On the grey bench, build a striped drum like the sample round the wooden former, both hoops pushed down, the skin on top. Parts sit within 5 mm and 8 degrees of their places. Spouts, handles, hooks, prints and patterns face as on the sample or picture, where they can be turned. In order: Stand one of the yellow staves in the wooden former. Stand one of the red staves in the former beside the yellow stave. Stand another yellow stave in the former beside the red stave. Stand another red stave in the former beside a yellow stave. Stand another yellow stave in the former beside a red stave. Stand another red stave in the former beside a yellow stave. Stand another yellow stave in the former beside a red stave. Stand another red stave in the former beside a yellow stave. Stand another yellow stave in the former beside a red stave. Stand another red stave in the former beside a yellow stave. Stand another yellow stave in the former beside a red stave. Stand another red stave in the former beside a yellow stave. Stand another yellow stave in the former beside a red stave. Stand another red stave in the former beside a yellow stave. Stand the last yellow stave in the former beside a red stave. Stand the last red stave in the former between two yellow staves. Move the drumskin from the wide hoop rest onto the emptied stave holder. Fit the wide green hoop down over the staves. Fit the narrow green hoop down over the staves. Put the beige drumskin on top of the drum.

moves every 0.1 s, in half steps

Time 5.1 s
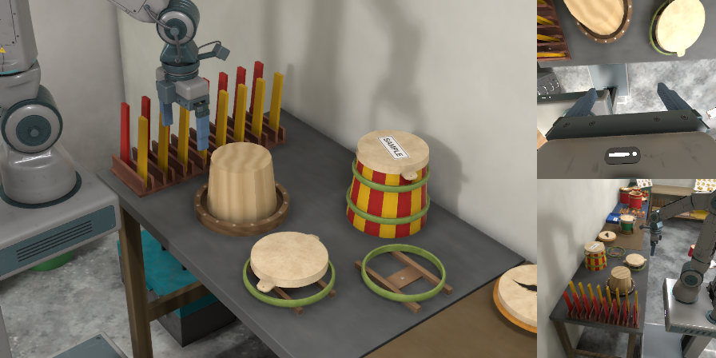C533 R463699590499600500563500422110e386598594

hold
B504500500
B512500500
B518500500
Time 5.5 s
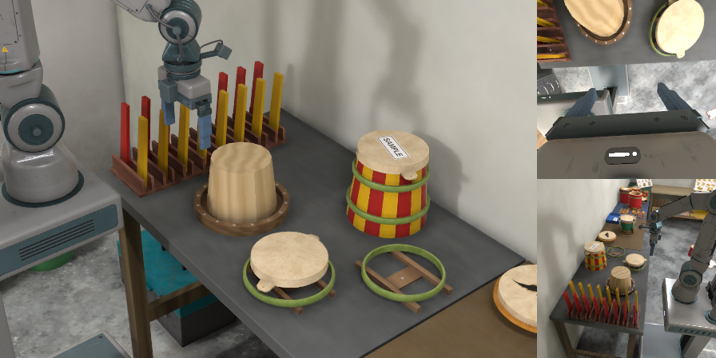C533 R465699591500600500563500422110e388598595

B515500500
hold
hold
hold
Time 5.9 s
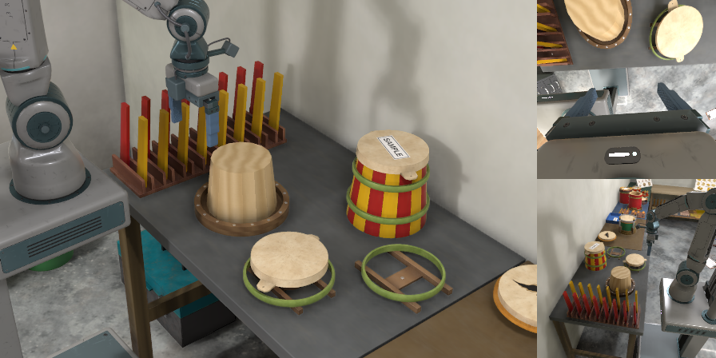C533 R467699593499600500563500422110e391598598

hold
hold
hold
R492504517500502500460
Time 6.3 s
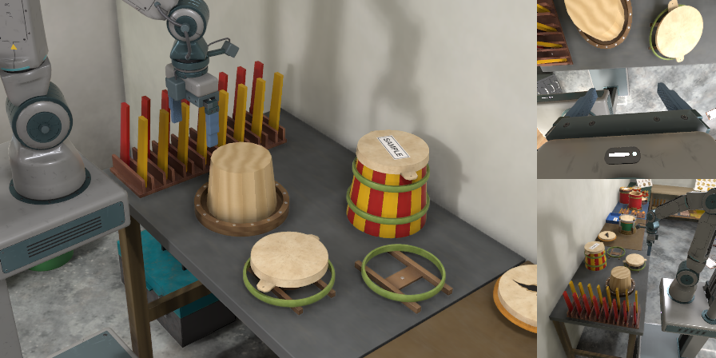C533 R467699593499600500562500422110e390598598

R481510535500508500460
R469516558498522500460
R462520573498540500460
R457524584496558501468
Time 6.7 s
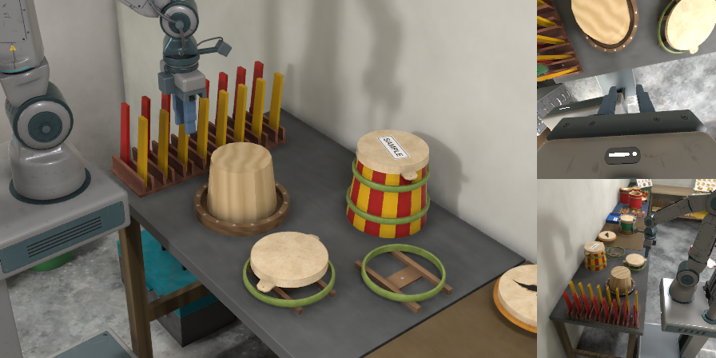C533 R461703606499600498546499411032e387598597

R452524587496570501500
R452524589496576501500
R451524591498576501500
R451526591497576503500
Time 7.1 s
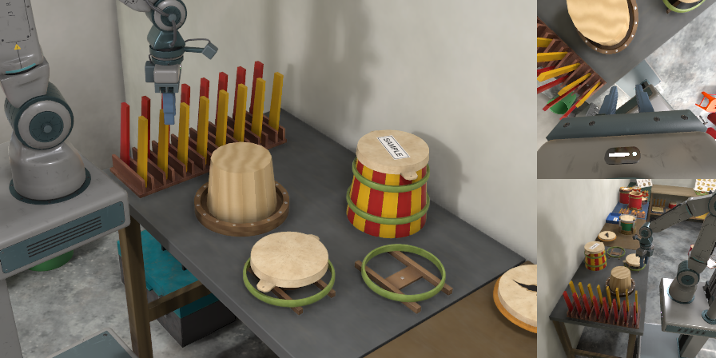C533 R451708623497600495497495400032e386598599

R451526591497576503500
R451526591497576505500
R451526591499576506500
R451528591501576506500
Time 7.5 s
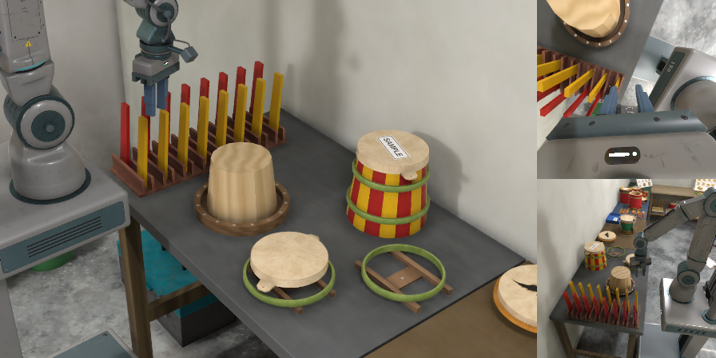C533 R442713642492600495448492415032e391598603

R452532587501574506500
R457544576501560504500
R464556561501542504500
R472568538501522502500
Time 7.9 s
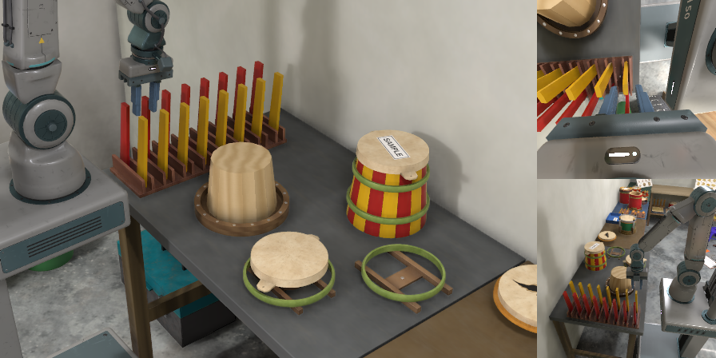C533 R434721654489599498422490438032e399599611

R481574518
R491566504
R496550499
R498526500
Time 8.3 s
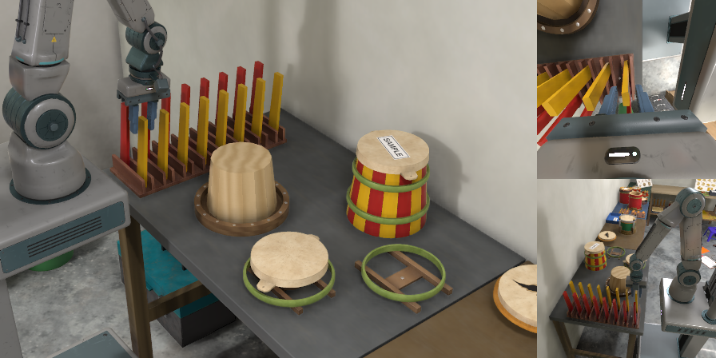C533 R431735657488599499420490441032e409601619

hold
hold
R500500500
hold
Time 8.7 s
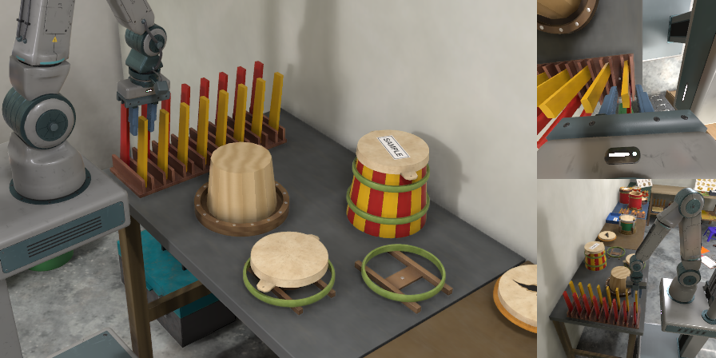C533 R431735657488599499420490441032e410602620

R500500500500500500468
hold
hold
hold
R502488500
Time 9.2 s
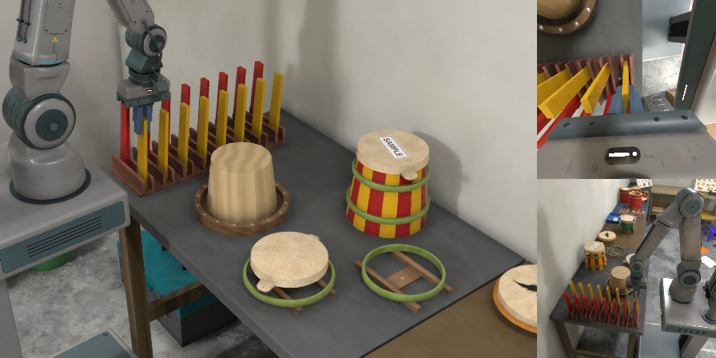C533 R431735657488599499420490441010e410602620

R502468500
R502442500
R502424499
R514424485500496500500
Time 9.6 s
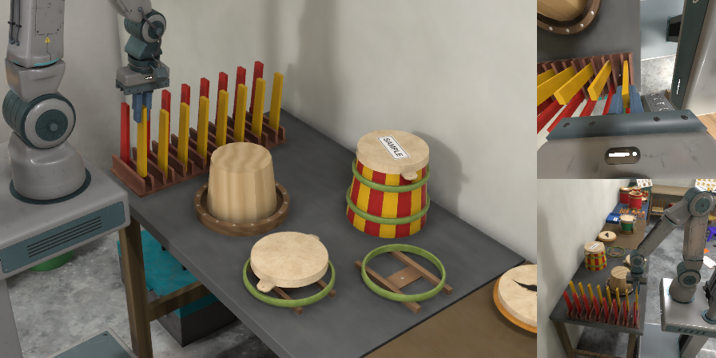C533 R432725657488599499420490441010e402599614

R535438459498492500500
R558460430498488500500
R577478405500482500500
R586492393500476502500
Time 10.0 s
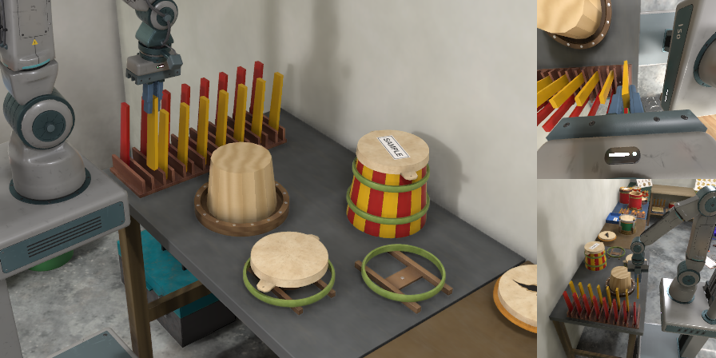C533 R441716645488599498425490435010e396598607

R589498388498474500500
R590500386498474500500
R590502386498474500500
R587504398498476500500
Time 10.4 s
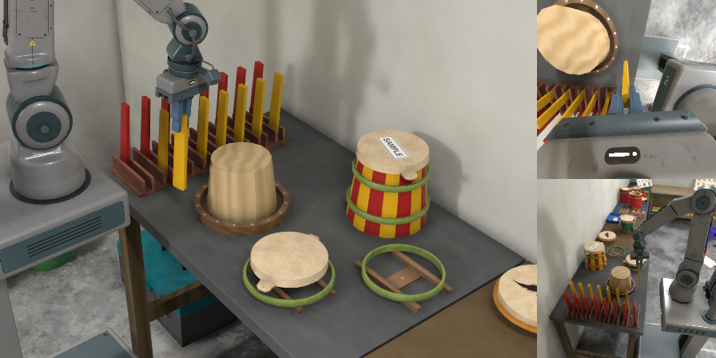C533 R459715622488599497438490422010e402599606

R578510418498480500500
R565520452498484500500
R558536491500488500500
R548544522500492500500
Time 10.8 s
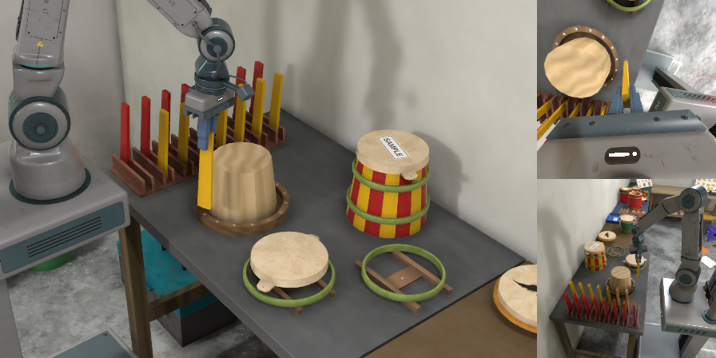C533 R473719611488599495447489416010e415601608

R535542535
R520528529500498498500
R508514516
hold
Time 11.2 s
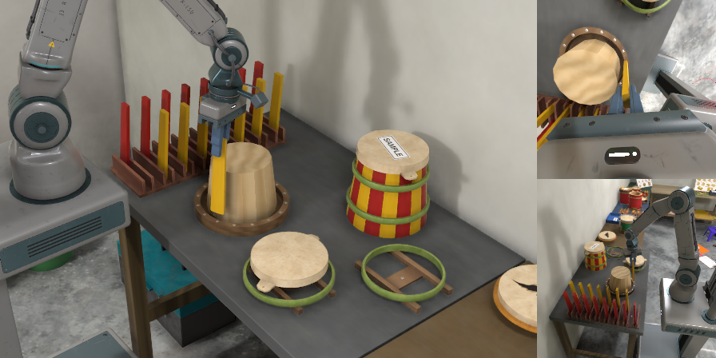C533 R478725617489599495449489415010e423604611

hold
hold
R502508507
R507520512
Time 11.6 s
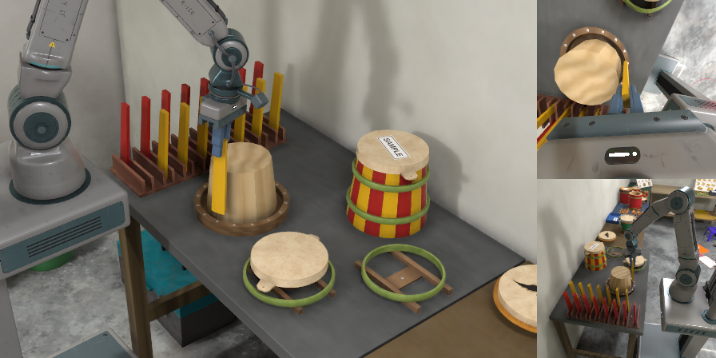C533 R478726617489599495449490415010e424604612

R509530515
R506532510
R501532504
R500528500
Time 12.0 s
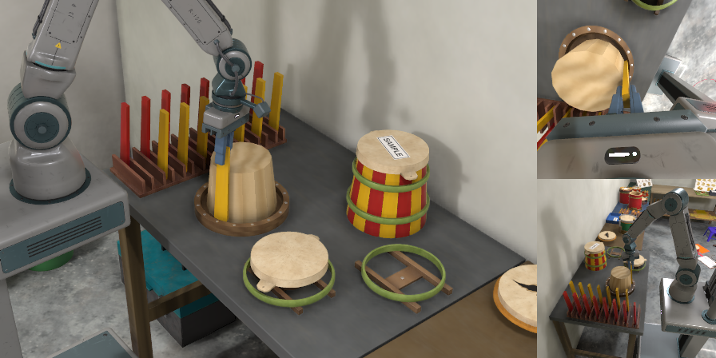C533 R479733619489599495449490415010e429607614

R500518500
hold
hold
R500500500
hold
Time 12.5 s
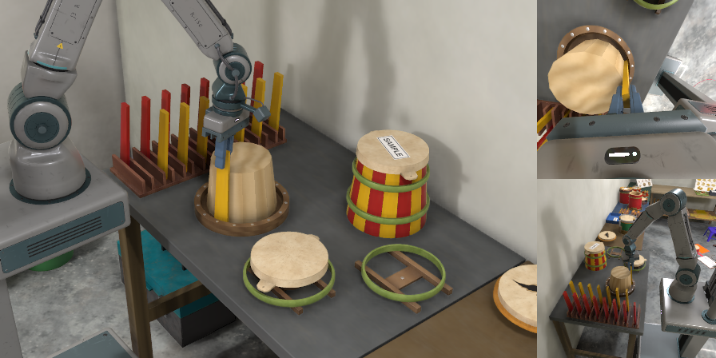C533 R479734619489599495449489415010e431608614

R500500500500500500522
hold
hold
hold
R500488500
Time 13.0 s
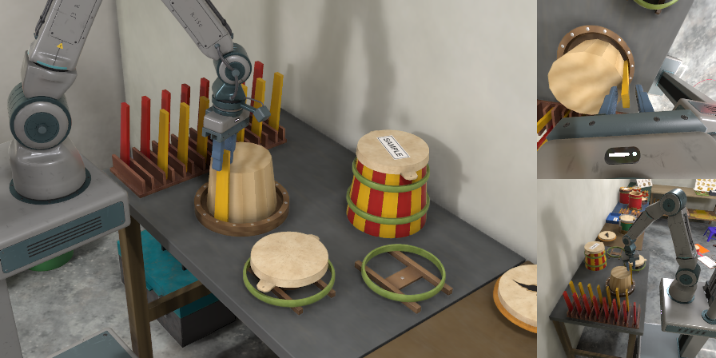C533 R479734619489599495449489415032e431608614

R504468501
R503446505
R499428512
R478430530500502500500
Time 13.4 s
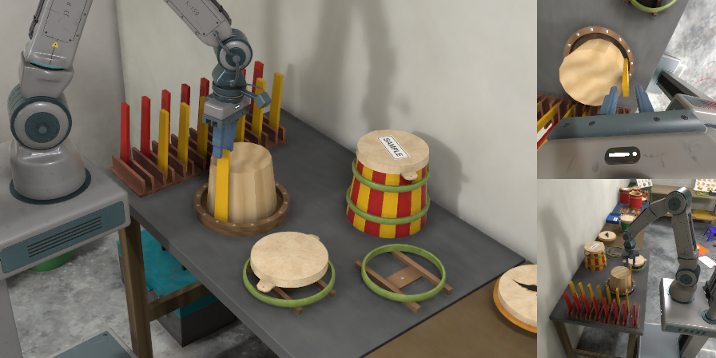C533 R479725620489599495449490415032e424605613

R450444552500508500500
R422468574500514500500
R407486586500518500500
R397498592500522500500
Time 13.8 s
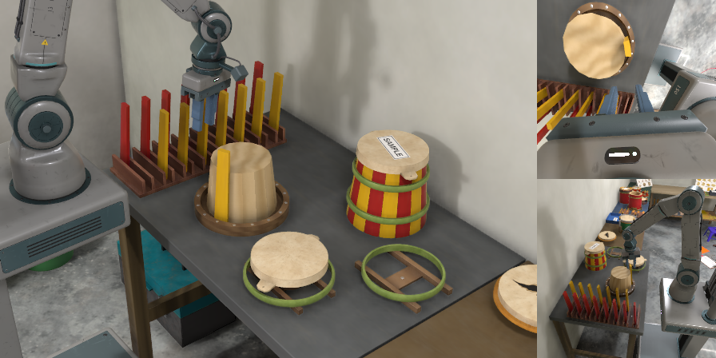C533 R466717633489599495442490419032e411601612

R395502594500522502500
R395500594500522502500
R395500594500522500500
R395500592500522500500
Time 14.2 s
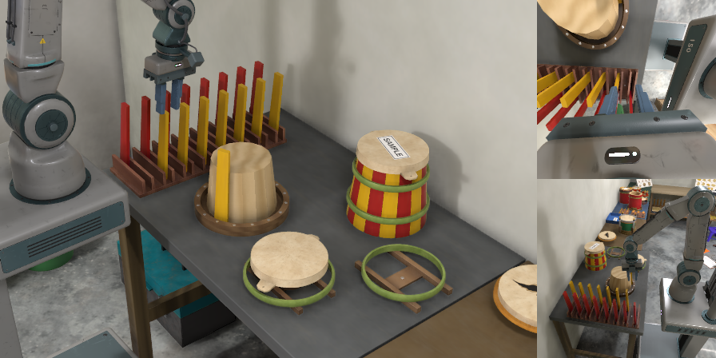C533 R445717652489599496430489429032e402599612

R395502592502522500500
R401512587501520502500
R409528577501516502500
R430550557501510502500
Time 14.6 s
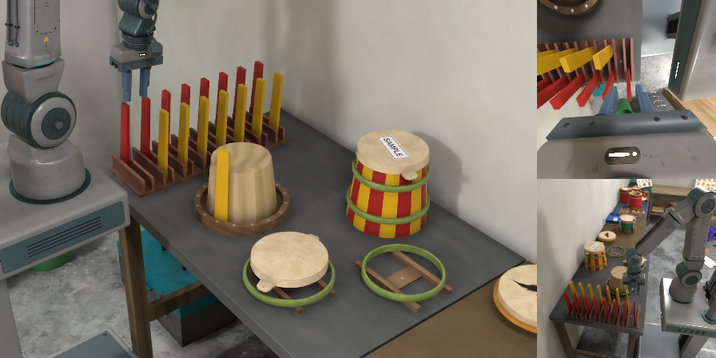C533 R425720669488599497421489439032e401600616

R457568533
R481572512500502500500
R491564502
R496542501
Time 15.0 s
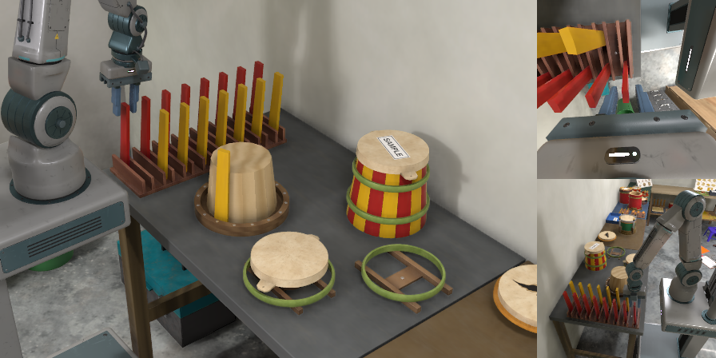C533 R419733673488599497420489441032e407603627

R498520500
hold
hold
R500500500
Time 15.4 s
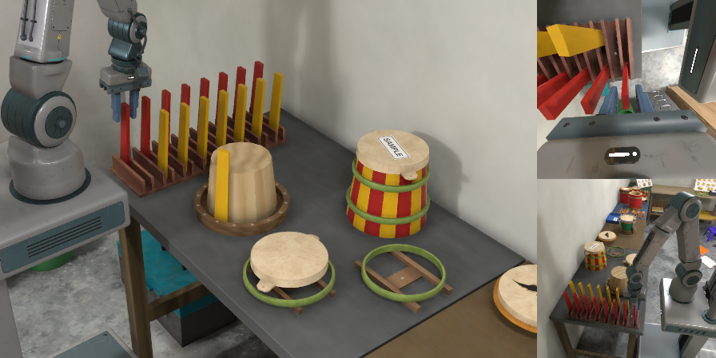C533 R419735673488599498420489441032e408603629

R500500500502500500468
hold
R500500500500500500500
hold
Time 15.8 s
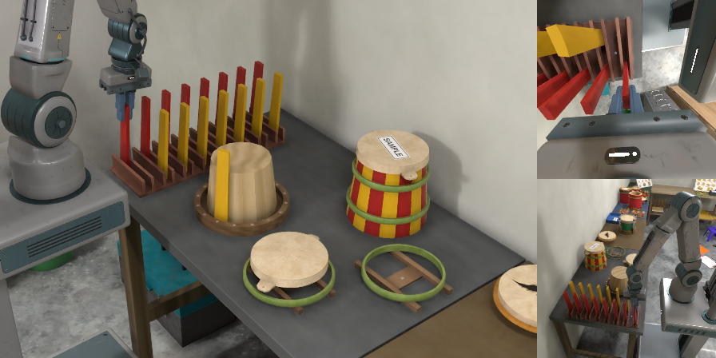C533 R419735673488599498420489441010e408603629

R500496500
R500478500
R502456500
R502434499
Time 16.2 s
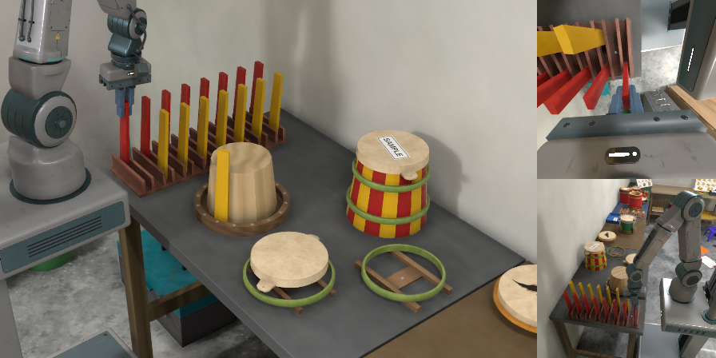C533 R419731673488599498420489441010e406602626

R508422494
R523430475
R543448449
R565472419
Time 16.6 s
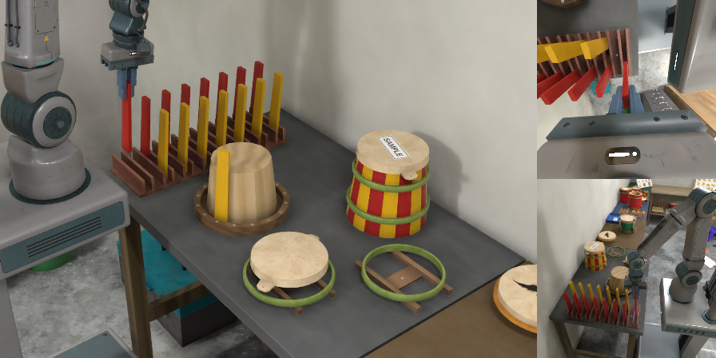C533 R423718668488599498420489441010e398599614

R580488400
R586498391
R587502389
R587506389
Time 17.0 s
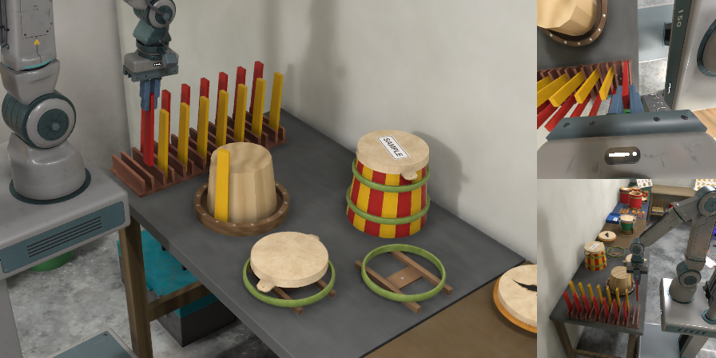C533 R439716648487599499420489441010e397598607

R589506390
R592508391
R595512398
R593524424
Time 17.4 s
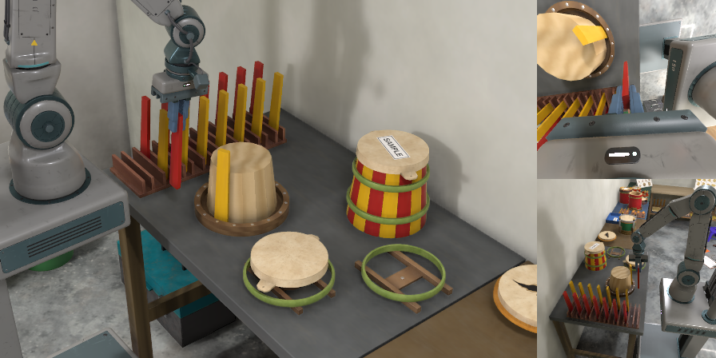C533 R457718626487599499420489441010e404599608

R588534453499498498500
R569538488
R545532509
R521520513
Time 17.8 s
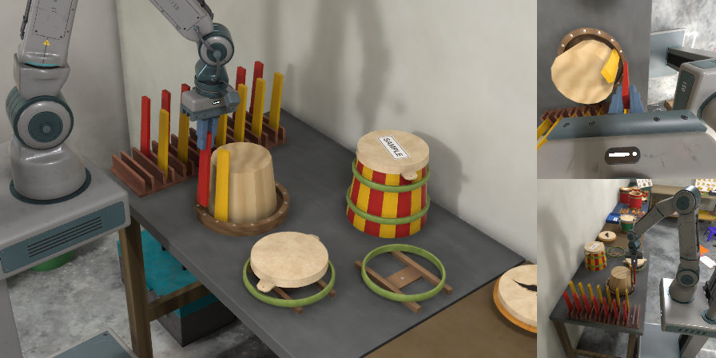C533 R471724622488599498420489441010e418602613

R509508506
hold
hold
hold
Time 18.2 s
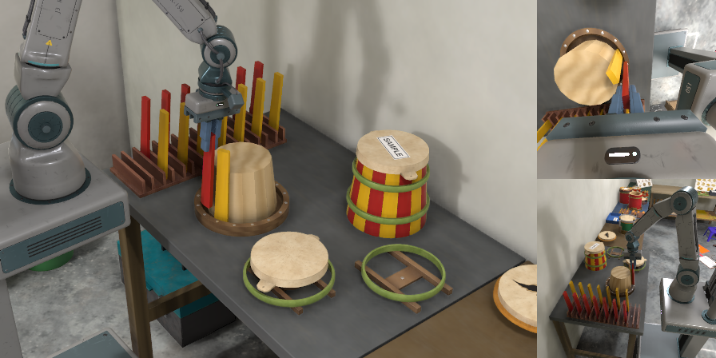C533 R472726622488599498420490440010e419603613

R505510505
R512520509e528510505
R514530510
R509532504
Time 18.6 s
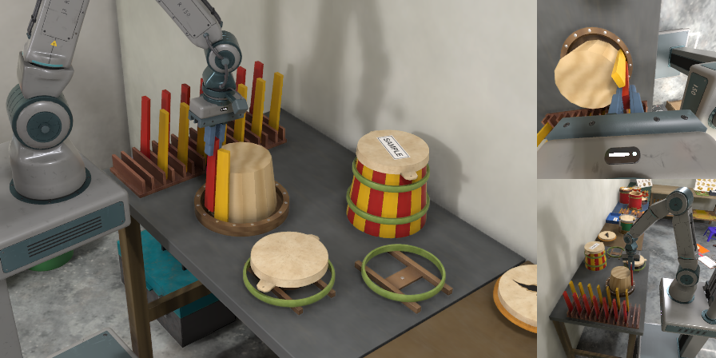C533 R474730624488599498420489440010e423604614

R504532501500500500500
R500528500
R500518500
hold
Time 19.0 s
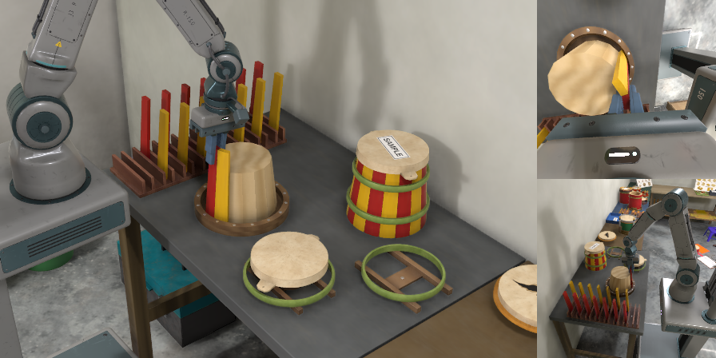C533 R474735624488599498420489440010e428606616

hold
R500500500500500500522
hold
hold
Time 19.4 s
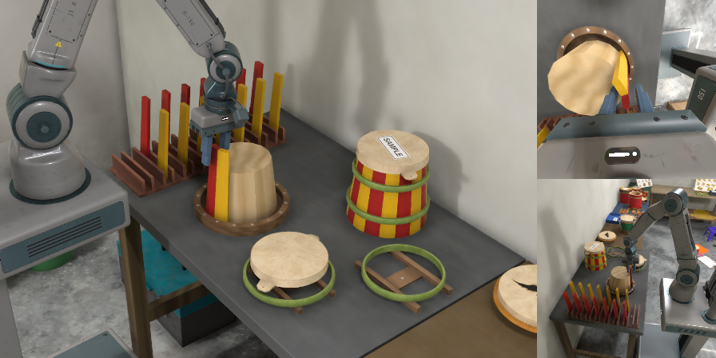C533 R474735624488599498420489440032e428607616

hold
R500496500
R502478499
R504456501
R504434507
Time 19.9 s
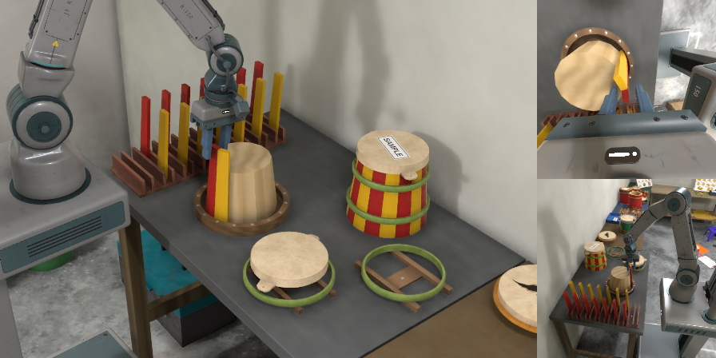C533 R475729624488599498420489440032e425605615

R498424518
R475436543
R449456572
R429478596
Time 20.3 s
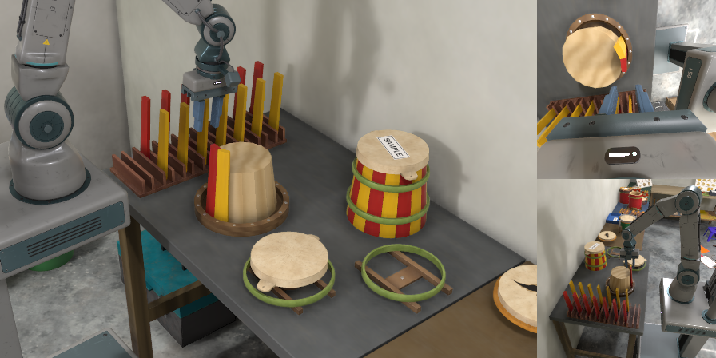C533 R470718632488599498420489441032e414601613

R418492608
R413500611
R416504609
R423518597
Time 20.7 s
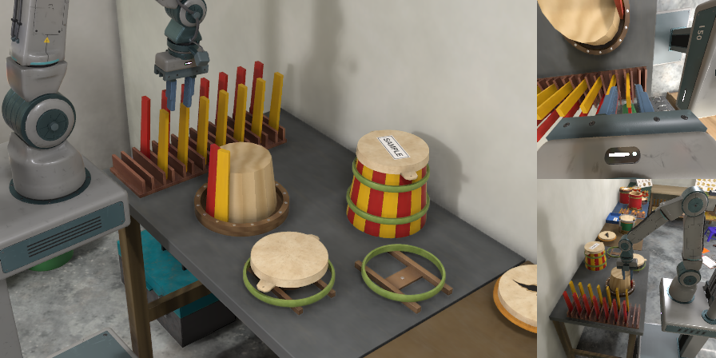C533 R454717653488599498420489441032e408600616

R433538580
R453560550
R472574524
R486570505
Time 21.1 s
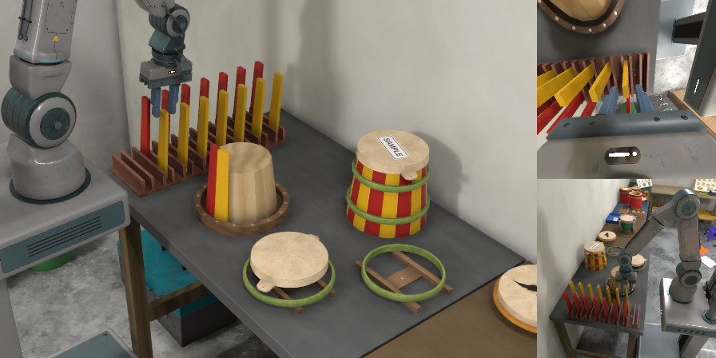C533 R443730665488599498420489441032e411603624

R494554501
R497530497
hold
hold
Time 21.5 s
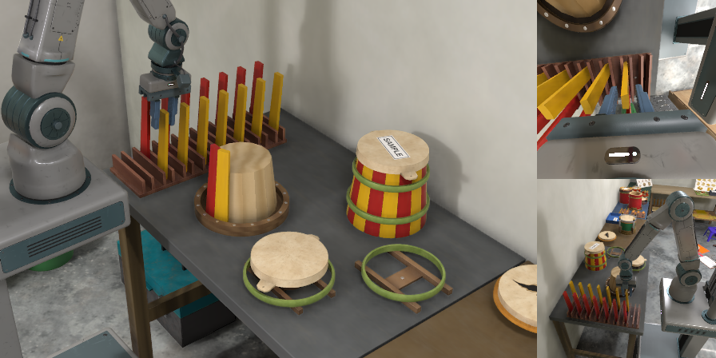C533 R442735665488599498420489440032e416605628

hold
hold
R500500500500502500468
hold
hold
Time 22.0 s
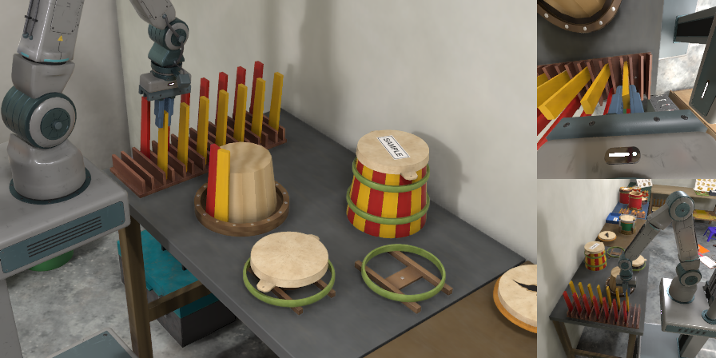C533 R442735665488599498420489441010e416605628

hold
R502488500
R502470500
R502446500
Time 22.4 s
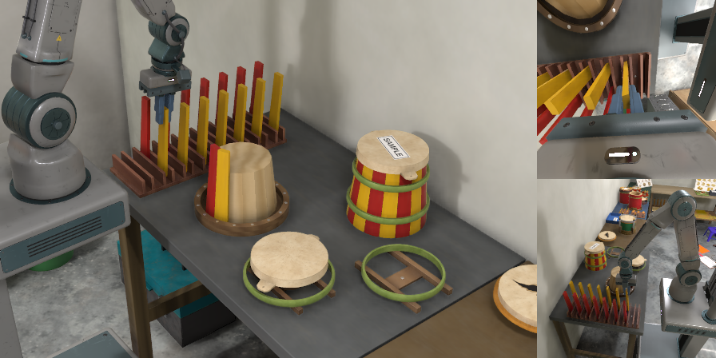C533 R443731665488599498420489441010e414604626

R502426500
R508424485500502500500
R518440461500508502500
R532462429500518502500
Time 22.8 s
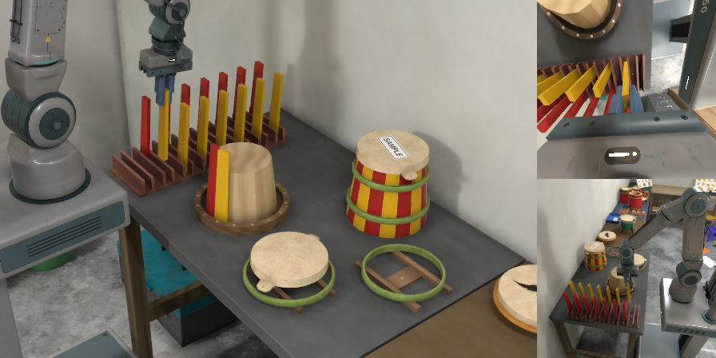C533 R445718660488599499418489444010e406600617

R545482402500528500500
R555496384500534500500
R560508379500536500500
R567520395498534500500
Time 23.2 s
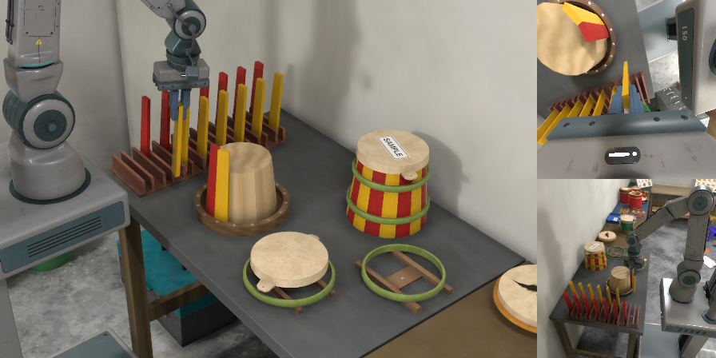C533 R456718638487599502407489464010e404599610

R569532420498528500500
R565538452498520500500
R555536485
R535526500
